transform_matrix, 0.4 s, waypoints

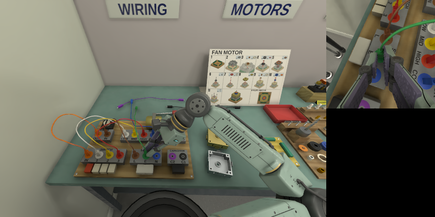R 476 55 64, -21 62 -76, 95 32 0, 10. Base. Camera 239 2 503, 73 2 -69, 2 -100 0
matrix: -0.241 0.948 -0.207 0.476 0.721 0.318 0.616 0.055 0.650 -0.001 -0.760 0.064; gripper: 0.010
base: 0.000 0.000 0.000

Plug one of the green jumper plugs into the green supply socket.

matrix: -0.239 0.949 -0.207 0.476 0.715 0.316 0.624 0.055 0.657 0.002 -0.754 0.064; gripper: 0.025
